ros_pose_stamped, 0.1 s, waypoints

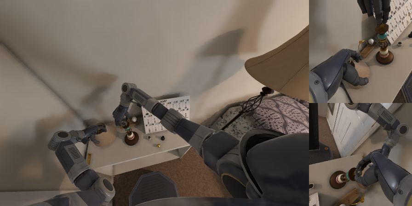R 479 100 296, 0 0 -100, -64 77 0, 22, tips 15 26 124, 23 62 126, 6 63 126, -10 41 58, -21 40 53. L 453 271 223, -9 -19 -98, -90 43 0, 64, tips 15 -7 125, 24 -87 126, 6 -86 125, -10 -40 66, -21 -39 60. Base. Camera 109 -16 901, 62 -15 -77, -23 -97 0
right_pose: {position: {x: 0.4794, y: 0.1002, z: 0.2961}, orientation: {x: 0.338, y: -0.941, z: -0.001, w: 0.001}}
right_gripper: {position: 0.0216}
right_thumb: {thumb_x: 0.0150, thumb_y: 0.0257, thumb_z: 0.1241}
right_index: {index_x: 0.0234, index_y: 0.0616, index_z: 0.1255}
right_middle: {middle_x: 0.0058, middle_y: 0.0631, middle_z: 0.1255}
right_ring: {ring_x: -0.0099, ring_y: 0.0406, ring_z: 0.0584}
right_little: {little_x: -0.0211, little_y: 0.0395, little_z: 0.0527}
left_pose: {position: {x: 0.4531, y: 0.2710, z: 0.2234}, orientation: {x: 0.532, y: -0.840, z: 0.058, w: 0.088}}
left_gripper: {position: 0.0643}
left_thumb: {thumb_x: 0.0154, thumb_y: -0.0073, thumb_z: 0.1247}
left_index: {index_x: 0.0236, index_y: -0.0866, index_z: 0.1256}
left_middle: {middle_x: 0.0064, middle_y: -0.0864, middle_z: 0.1255}
left_ring: {ring_x: -0.0096, ring_y: -0.0401, ring_z: 0.0658}
left_little: {little_x: -0.0209, little_y: -0.0387, little_z: 0.0599}
base: {forward: 0.0000, left: 0.0000, turn_left: 0.000}

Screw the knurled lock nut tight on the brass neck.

right_pose: {position: {x: 0.4801, y: 0.1000, z: 0.2954}, orientation: {x: 0.174, y: -0.985, z: 0.002, w: -0.001}}
right_gripper: {position: 0.0073}
right_thumb: {thumb_x: 0.0152, thumb_y: 0.0327, thumb_z: 0.1225}
right_index: {index_x: 0.0227, index_y: 0.0577, index_z: 0.1245}
right_middle: {middle_x: 0.0065, middle_y: 0.0590, middle_z: 0.1247}
right_ring: {ring_x: -0.0099, ring_y: 0.0416, ring_z: 0.0564}
right_little: {little_x: -0.0205, little_y: 0.0395, little_z: 0.0524}
left_pose: {position: {x: 0.4530, y: 0.2713, z: 0.2231}, orientation: {x: 0.532, y: -0.840, z: 0.058, w: 0.088}}
left_thumb: {thumb_x: 0.0154, thumb_y: -0.0075, thumb_z: 0.1247}
left_index: {index_x: 0.0236, index_y: -0.0868, index_z: 0.1256}
left_middle: {middle_x: 0.0063, middle_y: -0.0866, middle_z: 0.1255}
left_ring: {ring_x: -0.0096, ring_y: -0.0402, ring_z: 0.0656}
left_little: {little_x: -0.0206, little_y: -0.0386, little_z: 0.0598}
base: {forward: 0.0001, left: -0.0002, turn_left: 0.001}
